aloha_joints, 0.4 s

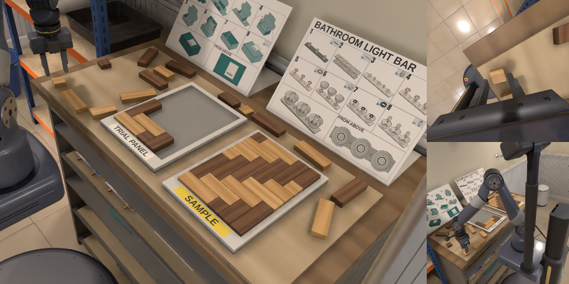R joints -44 31 100 -1 49 -32, 345 275 64, 1 -1 -100, 97 -23 1, 42. Torso joints 526. Base. Camera -100 -798 741, 56 51 -65, 72 -69 8
[-0.772, 0.537, 1.746, -0.013, 0.860, -0.562, 0.38, 0.526, 0.000, 0.000, 0.000]

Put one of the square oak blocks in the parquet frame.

[-0.765, 0.579, 1.761, -0.002, 0.806, -0.568, 0.38, 0.526, 0.000, 0.000, 0.000]
